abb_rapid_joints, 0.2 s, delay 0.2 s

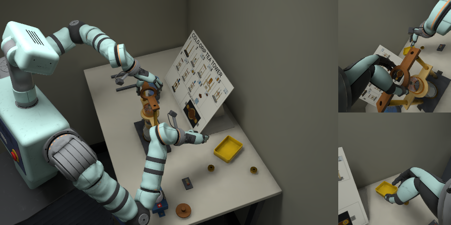R joints 19 34 -6 126 29 -102 138, 535 -310 930, 70 29 -65, 38 -92 0, 18, tips 13 18 104, 13 60 105, 5 36 62. L joints 99 30 -63 104 94 -96 87, 455 -95 1052, 0 1 -100, -80 60 0, 59, tips 14 -2 105, 18 -74 105, 3 -74 105. Torso joints 222. Base. Camera -100 -882 2012, 43 51 -75, 76 -65 -1
T_ROB_R: MoveAbsJ [19.3,33.7,-6.0,125.6,29.1,-101.9,138.0], vmax, fine, tool0;
T_ROB_R: g_MoveTo 17.6;
T_ROB_R: Set_thumb [12.8,18.1,104.0];
T_ROB_R: Set_index [12.9,60.1,105.4];
T_ROB_R: Set_middle [5.5,36.5,61.9];
T_ROB_L: MoveAbsJ [99.1,30.1,-62.6,104.1,93.7,-96.0,87.5], vmax, fine, tool0;
T_ROB_L: g_MoveTo 59.0;
T_ROB_L: Set_thumb [14.0,-2.3,104.6];
T_ROB_L: Set_index [18.2,-73.6,105.2];
T_ROB_L: Set_middle [3.3,-74.4,105.1];
Set_torso [222.4];
Set_base [0.0,0.0,0.0];

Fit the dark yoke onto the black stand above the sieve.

T_ROB_R: g_MoveTo 17.3;
T_ROB_R: Set_thumb [12.6,18.7,104.4];
T_ROB_R: Set_index [12.8,60.2,105.4];
T_ROB_R: Set_middle [4.6,36.5,62.1];
T_ROB_L: MoveAbsJ [97.9,29.9,-63.2,104.6,92.1,-95.4,87.6], vmax, fine, tool0;
T_ROB_L: g_MoveTo 44.3;
T_ROB_L: Set_thumb [15.9,-33.4,100.5];
T_ROB_L: Set_index [17.1,-53.9,103.1];
T_ROB_L: Set_middle [3.5,-64.7,104.0];
Set_base [0.0,0.1,0.0];
